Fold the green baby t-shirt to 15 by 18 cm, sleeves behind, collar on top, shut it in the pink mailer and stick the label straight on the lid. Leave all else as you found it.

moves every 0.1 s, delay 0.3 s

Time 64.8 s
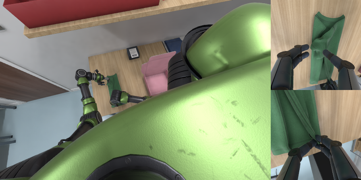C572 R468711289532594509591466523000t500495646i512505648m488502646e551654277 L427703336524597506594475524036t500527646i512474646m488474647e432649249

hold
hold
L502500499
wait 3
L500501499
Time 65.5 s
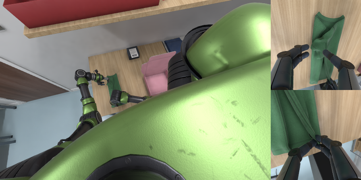C572 R468711289532594509591466523000t500495646i512505648m488502646e551654277 L427703336525597507594475525036t500527646i512474646m488474647e431649249

L500504499
L501507500
L501509500
L501511500
L501513499
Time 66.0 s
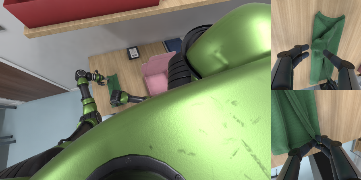C572 R468711289532594509591466523000t500495646i512505648m488502646e551654277 L427704336525597506594475525036t500527646i512474646m488474647e432649249

L501513500
L501512500
L501509500
L501506500
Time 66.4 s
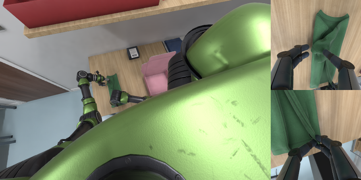C572 R468711289532594509591466523000t500495646i512505648m488502646e551654277 L427709336525597506594475525036t500527646i512474646m488474647e431648250

L501503500
hold
hold
hold
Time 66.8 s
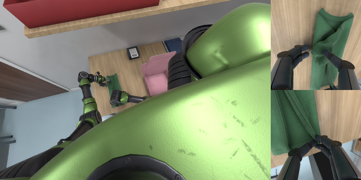C572 R468711289532594509591466523000t500495646i512505648m488502646e551654277 L428712337525597506594475524036t500527646i512474646m488474647e431648250

Lt500494500i500505500m500505500
hold
Lt500494500i500505500m500505500
Lt500494500i500505500m500505500
Lt500494500i500505500m500505500
Lt500494500i500505500m500505500
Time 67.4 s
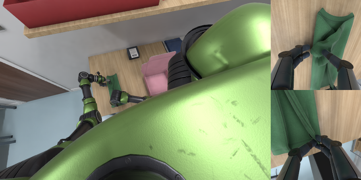C572 R468711289532594509591466523000t500495646i512505648m488502646e551654277 L428712337524597507594475525029t500523646i512477646m488478647e431648250

Lt500494500i500505500m500505500
Lt500494500i500505500m500505500
Lt500494500i500505500m500505500
Lt500494500i500505500m500506500
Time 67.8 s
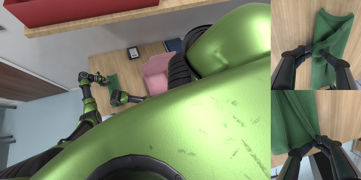C572 R468711289532594509591466523000t500495646i512505648m488502646e551654277 L428712337524597507594475525017t500516646i512483647m488483647e431648250

Lt500494500i500505500m500506500
Lt500494500i500505500m500506500
Lt500494500i500505500m500506500
Li500505500m500506499
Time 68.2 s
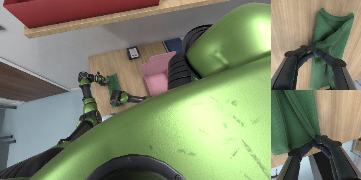C572 R468711289532594509591466523000t500495646i512505648m488502646e551654277 L428712337524597507594475525004t500509646i512488647m488489647e431648250

Li500505500m500508499
Li500506499m500505498
Lt500491496i500504498m500507497
Lt500482490i500511494m500515492
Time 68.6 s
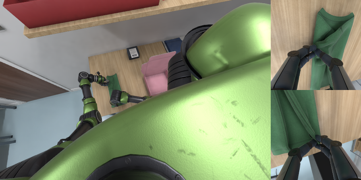C572 R468711289532594509591466523000t500495646i512505648m488502646e551654277 L428712337524597507594475525000t500505647i512493647m488492648e431648250

Lt500474484i500517491m500522489
Lt500472482i500518490m500524487
hold
Lt500475484
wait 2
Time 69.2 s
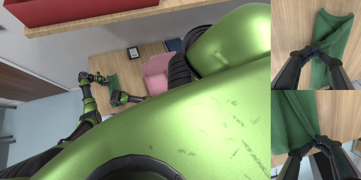C572 R468711289532594509591466523000t500495646i512505648m488502646e551654277 L428712337524597507594475525000t500503646i512499645m488493648e431648250

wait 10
L501498499
L502496499
L503493500500500501500
L504491500
L506489501500500502500
L506488500499500502500
L506487501499500503500
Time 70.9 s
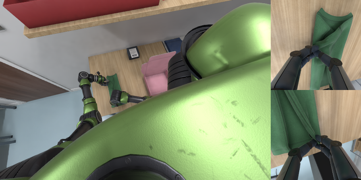C572 R468711289532594509591466523000t500495646i512505648m488502646e551654277 L428711337524597506594475525000t500501645i512499645m488494648e432648250

L505489501
L505491500
L504494500500500501500
L502496499
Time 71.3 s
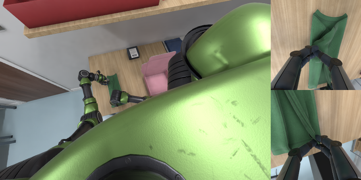C572 R468711289532594509591466523000t500495646i512505648m488502646e551654277 L430707337522597506594478525000t500501645i512499645m488494648e433649250

hold
hold
hold
hold
